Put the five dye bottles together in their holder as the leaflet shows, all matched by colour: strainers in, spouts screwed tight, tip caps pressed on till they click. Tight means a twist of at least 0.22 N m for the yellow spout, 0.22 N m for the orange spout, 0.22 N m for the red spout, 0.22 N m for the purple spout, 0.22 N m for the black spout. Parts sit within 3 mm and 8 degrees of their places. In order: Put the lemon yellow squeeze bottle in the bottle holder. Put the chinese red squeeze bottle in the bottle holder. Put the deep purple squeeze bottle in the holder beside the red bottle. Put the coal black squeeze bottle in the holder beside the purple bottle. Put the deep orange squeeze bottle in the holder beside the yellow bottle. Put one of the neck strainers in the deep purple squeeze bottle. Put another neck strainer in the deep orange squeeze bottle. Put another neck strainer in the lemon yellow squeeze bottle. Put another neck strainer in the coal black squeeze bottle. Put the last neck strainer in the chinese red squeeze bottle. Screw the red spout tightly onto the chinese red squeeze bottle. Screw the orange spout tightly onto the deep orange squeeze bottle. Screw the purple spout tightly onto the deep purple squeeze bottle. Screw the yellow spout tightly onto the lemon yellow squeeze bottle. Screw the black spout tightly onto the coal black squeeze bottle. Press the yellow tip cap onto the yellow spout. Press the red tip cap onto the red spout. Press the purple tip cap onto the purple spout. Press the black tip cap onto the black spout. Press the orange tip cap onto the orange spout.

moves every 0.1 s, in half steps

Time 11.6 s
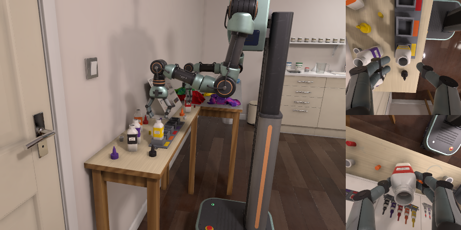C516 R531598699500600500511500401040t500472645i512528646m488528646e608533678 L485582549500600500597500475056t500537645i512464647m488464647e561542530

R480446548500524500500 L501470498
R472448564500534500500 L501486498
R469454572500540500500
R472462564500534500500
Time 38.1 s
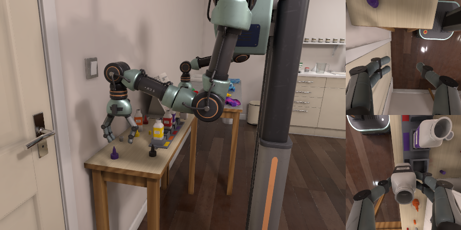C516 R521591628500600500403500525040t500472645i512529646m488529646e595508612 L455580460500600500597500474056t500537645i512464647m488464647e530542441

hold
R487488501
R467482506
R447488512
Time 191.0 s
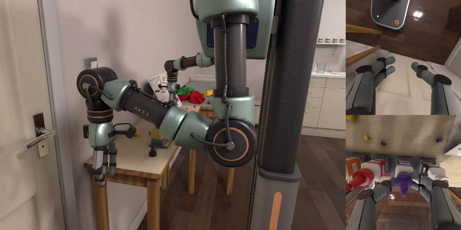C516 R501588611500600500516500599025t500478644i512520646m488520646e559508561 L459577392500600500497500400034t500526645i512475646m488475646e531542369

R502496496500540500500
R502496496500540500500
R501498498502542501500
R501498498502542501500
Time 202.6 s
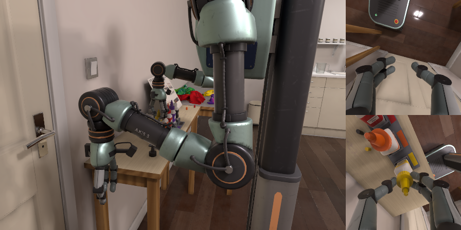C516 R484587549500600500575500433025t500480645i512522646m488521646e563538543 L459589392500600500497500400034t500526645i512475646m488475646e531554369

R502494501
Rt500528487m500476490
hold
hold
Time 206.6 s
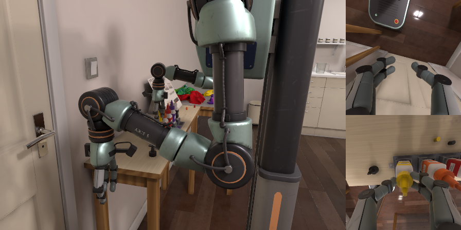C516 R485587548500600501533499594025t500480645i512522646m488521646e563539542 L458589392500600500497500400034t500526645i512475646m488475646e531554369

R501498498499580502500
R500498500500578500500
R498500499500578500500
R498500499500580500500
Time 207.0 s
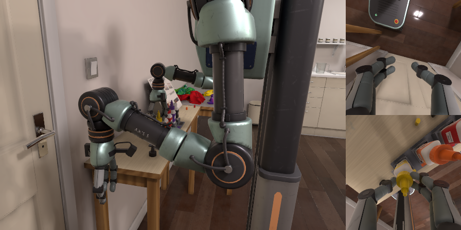C516 R484587548500600500580499560025t500480645i512522646m488521646e563539542 L458589392500600500497500400034t500526645i512475646m488475646e531554369

R501498498499578502500
R500498500499574502500
R500498500500550500500
R501498498500518500500
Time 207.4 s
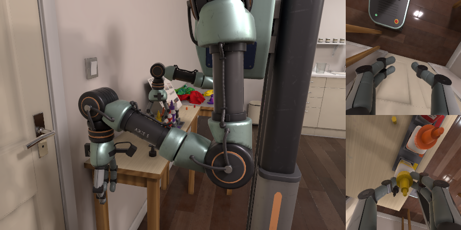C516 R484587548501600500598499521025t500480645i512522646m488521646e562539542 L458589392500600500497500400034t500526645i512475646m488475646e531554369

hold
hold
R501498498499498502500t500516494i500486495m500486495
R500498500499494502500t500502500i500499500m500499500
R502496501500492500500t500499500i500501500m500501500
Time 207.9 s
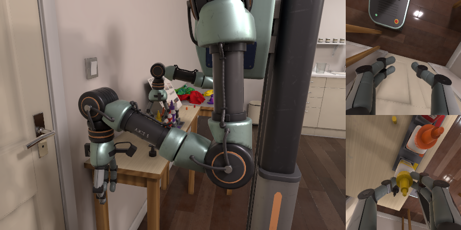C516 R484587548500600500597500523026t500479645i512522646m488521646e563539542 L458589392500600500497500400034t500526645i512475646m488475646e531554369

R502496501500486500500t500498500i500503500m500503500
R503498499500450500500t500497499i500503500m500503500
R503498497500412500500t500495500i500504500m500504500
R502498496500394500500t500495500i500504500m500504500
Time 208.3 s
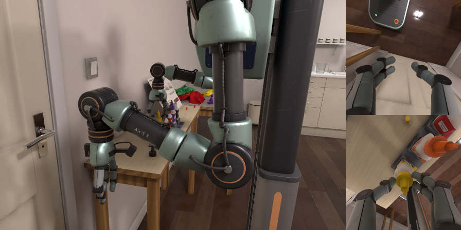C516 R484587549500600500583500556033t500475645i512526646m488525647e563538542 L458589392500600500497500400034t500526645i512475646m488475646e531554369

R502498496500390500500i500502500m500502500
R503498497499388502500m500501500
R505498498499388502500
R503498499500390500500
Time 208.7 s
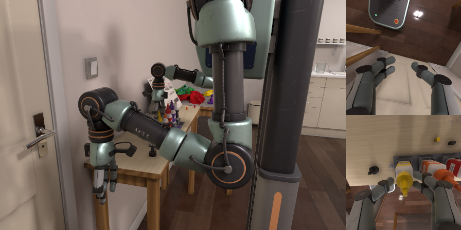C516 R485587548500600500515500599039t500472645i512528646m488527647e563538543 L458589392500600500497500400034t500526645i512475646m488475646e531554369

R503498499500390500500
R503498499500392500500
R503498499500390500500
R503498499500388500500
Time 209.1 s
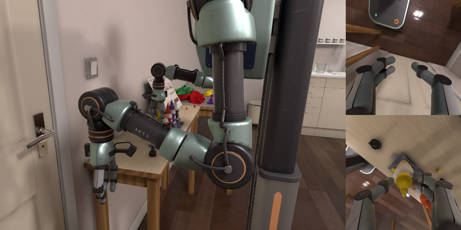C516 R485587548500600500438500579039t500472645i512528646m488527647e563538543 L458589392500600500497500400034t500526645i512475646m488475646e531554369

R503498499500388500500
R502498501500390500500
R502498501500388500500
R502498501500390500500
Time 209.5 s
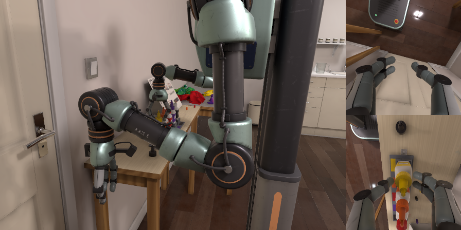C516 R485587549500600500400500507039t500472645i512528646m488527647e563538543 L458589392500600500497500400034t500526645i512475646m488475646e531554369

R502498501500390500500
R502498501500390500500
R500498500500388500500
R501498498500388500500
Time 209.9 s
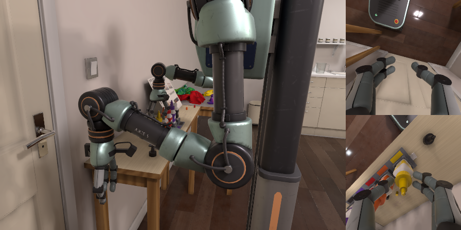C516 R485587549500600500427500432039t500472645i512528646m488527647e563538543 L458589392500600500497500400034t500526645i512475646m488475646e531554369

R501498498500388500500
R500498500500388500500
R500498500500390500500
R501496498500388500500
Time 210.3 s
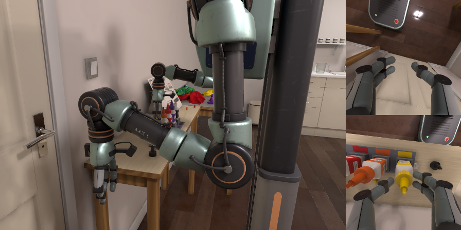C516 R485587549500600500490500400039t500472645i512528646m488527647e563538543 L458589392500600500497500400034t500526645i512475646m488475646e531554369

R499496497500388500500
R499498497500388500500
R501498498500390500500
R502498496500390500500
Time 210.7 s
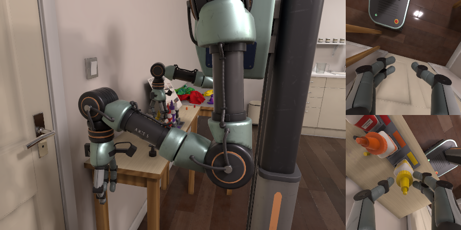C516 R484587549500600500574500433039t500472645i512528646m488527647e563538543 L458589392500600500497500400034t500526645i512475646m488475646e531554369

R502498496500396500500
R502498496500434500500
R501498498500476500500
hold
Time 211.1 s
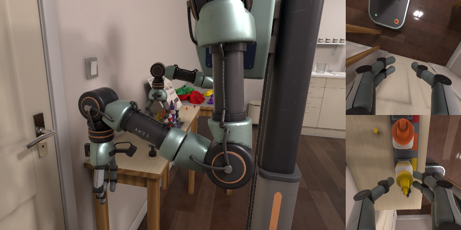C516 R484587549500600500597500477039t500472645i512528646m488527647e563538542 L458589392500600500497500400034t500526645i512475646m488475646e531554369

hold
R503498499500504500500t500504500i500496500m500496500
R503498499500506500500t500505500i500495500m500495500
R503498499500506500500m500495500
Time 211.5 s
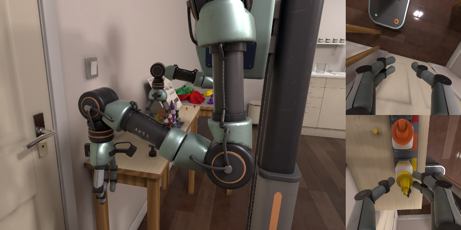C516 R484587549500600500597500475034t500474645i512525646m488525647e563538543 L458589392500600500497500400034t500526645i512475646m488475646e531554369

R503498499500508500500t500505500i500495500m500495500
R503498499500508500500t500505500i500495500m500495500
R501498498499516502500t500501500i500500501m500499500
R501498498502552501500t500511496i500492497m500491497
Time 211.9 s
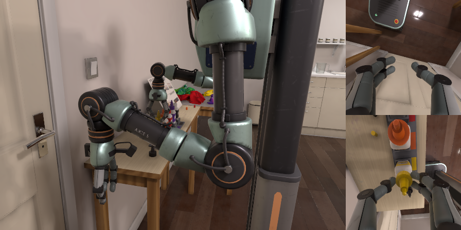C516 R484587549500600499594500467029t500477646i512523647m488522647e563538543 L458589392500600500497500400034t500526645i512475646m488475646e531554369

R502498501502588501500t500522491i500483494m500483494
R502498501500606500500t500530485i500476490m500476490
R503498499500612500500i500478491
R503498499500610500500t500529486i500476491m500476490
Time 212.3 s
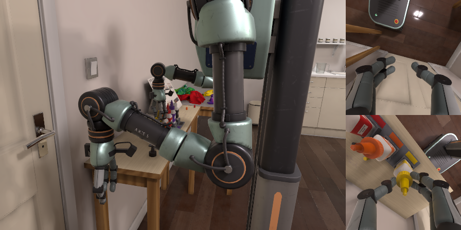C516 R484587549500600500549500413025t500479645i512522646m488521646e563538543 L458589392500600500497500400034t500526645i512475646m488475646e531554369

R503498499500612500500
R503498499502612501500
R503498499502610501500
R503498497500612500500
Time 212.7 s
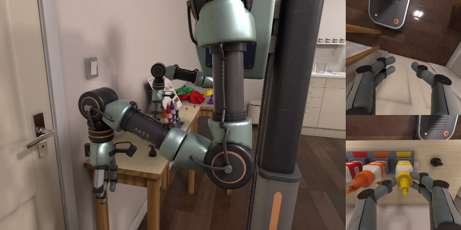C516 R485587549500600500469500405025t500479645i512522646m488521646e563538543 L458589392500600500497500400034t500526645i512475646m488475646e531554369

R503498497500612500500
R503498497500612500500
R503498497500610500500
R503498497500612500500
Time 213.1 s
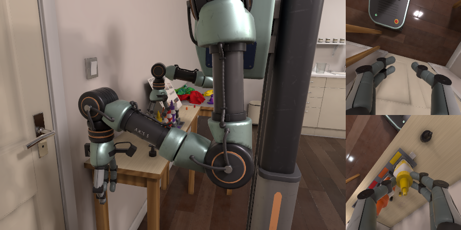C516 R485587549500600500414500449025t500479645i512522646m488521646e564538543 L458589392500600500497500400034t500526645i512475646m488475646e531554369

R502498496502612501500
R502498496502612501500
R502498496500610500500
R501498498500612500500
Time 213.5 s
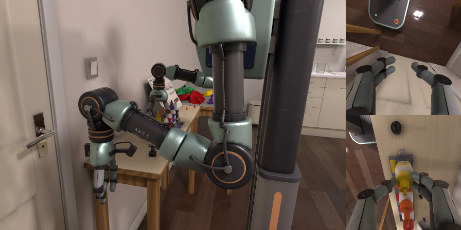C516 R485587549500600500408500539025t500479645i512522646m488521646e564538543 L458589392500600500497500400034t500526645i512475646m488475646e531554369

R501498498500610500500
R502498496500610500500
R500498496500610500500
R499498497500608500500
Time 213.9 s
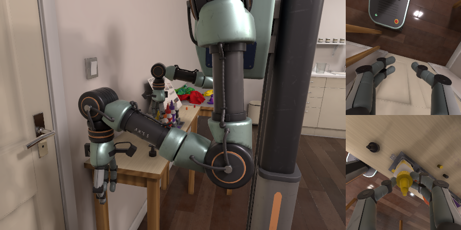C516 R485588548501600500456500590025t500479645i512522646m488521646e563538542 L458589392500600500497500400034t500526645i512475646m488475646e531554369

R499498497500612500500
R501498498502612501500
R501498498502610501500
R500498500499612502500
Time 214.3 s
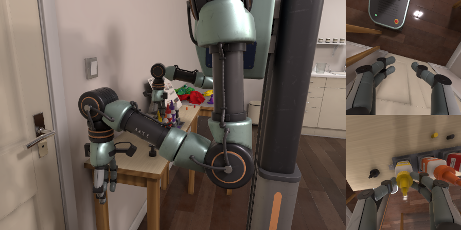C516 R485588548500600500545500589025t500479645i512522646m488521646e563539542 L458589392500600500497500400034t500526645i512475646m488475646e531554369

R500498500499612502500
R500498500500610500500
R501498498500604500500
R501498498500566500500
